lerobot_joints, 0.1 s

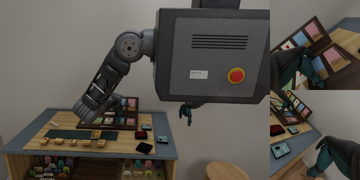R joints 49 42 -95 119 11 -64 75, 394 -60 123, -1 0 -100, 94 34 -1, 53, tips 15 0 124, 15 93 125, 6 44 74, -10 40 66. L joints 4 35 -19 87 23 -45 19, 530 344 37, 1 0 -100, -100 1 -1, 83, tips 14 2 126, 24 -97 127, 6 -94 126, -10 -43 55. Torso joints 591. Base. Camera -620 209 652, 95 3 -33, 4 -100 2
{"right_j1.pos": 49.3, "right_j2.pos": 42.2, "right_j3.pos": -95.0, "right_j4.pos": 118.6, "right_j5.pos": 11.4, "right_j6.pos": -64.0, "right_j7.pos": 75.2, "right_grip.pos": 55, "right_thumb_x.pos": 15.2, "right_thumb_y.pos": 0.2, "right_thumb_z.pos": 124.5, "right_index_x.pos": 15.2, "right_index_y.pos": 93.3, "right_index_z.pos": 125.3, "right_middle_x.pos": 6.3, "right_middle_y.pos": 43.6, "right_middle_z.pos": 74.5, "right_ring_x.pos": -10.0, "right_ring_y.pos": 40.5, "right_ring_z.pos": 66.4, "left_j1.pos": 3.9, "left_j2.pos": 34.6, "left_j3.pos": -19.0, "left_j4.pos": 86.8, "left_j5.pos": 22.8, "left_j6.pos": -44.5, "left_j7.pos": 19.1, "left_grip.pos": 86, "left_thumb_x.pos": 14.5, "left_thumb_y.pos": 2.3, "left_thumb_z.pos": 125.7, "left_index_x.pos": 23.8, "left_index_y.pos": -96.8, "left_index_z.pos": 126.7, "left_middle_x.pos": 6.1, "left_middle_y.pos": -94.2, "left_middle_z.pos": 125.5, "left_ring_x.pos": -10.0, "left_ring_y.pos": -42.8, "left_ring_z.pos": 55.5, "t1.pos": 591.4, "forward.pos": 0.0, "left.pos": 0.0, "turn_left.pos": 0.0}

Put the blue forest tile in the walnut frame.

{"right_j1.pos": 49.3, "right_j2.pos": 42.2, "right_j3.pos": -95.0, "right_j4.pos": 118.6, "right_j5.pos": 11.4, "right_j6.pos": -64.0, "right_j7.pos": 75.2, "right_grip.pos": 56, "right_thumb_x.pos": 15.1, "right_thumb_y.pos": -0.1, "right_thumb_z.pos": 124.5, "right_index_x.pos": 15.2, "right_index_y.pos": 93.3, "right_index_z.pos": 125.3, "right_middle_x.pos": 6.3, "right_middle_y.pos": 44.4, "right_middle_z.pos": 74.3, "right_ring_x.pos": -10.0, "right_ring_y.pos": 40.6, "right_ring_z.pos": 66.4, "left_j1.pos": 3.9, "left_j2.pos": 34.6, "left_j3.pos": -19.0, "left_j4.pos": 86.8, "left_j5.pos": 22.8, "left_j6.pos": -44.5, "left_j7.pos": 19.1, "left_grip.pos": 85, "left_thumb_x.pos": 14.7, "left_thumb_y.pos": 1.0, "left_thumb_z.pos": 125.8, "left_index_x.pos": 23.8, "left_index_y.pos": -96.6, "left_index_z.pos": 126.8, "left_middle_x.pos": 6.1, "left_middle_y.pos": -94.3, "left_middle_z.pos": 125.6, "left_ring_x.pos": -9.9, "left_ring_y.pos": -42.0, "left_ring_z.pos": 56.1, "t1.pos": 591.4, "forward.pos": -0.1, "left.pos": 0.0, "turn_left.pos": 0.0}
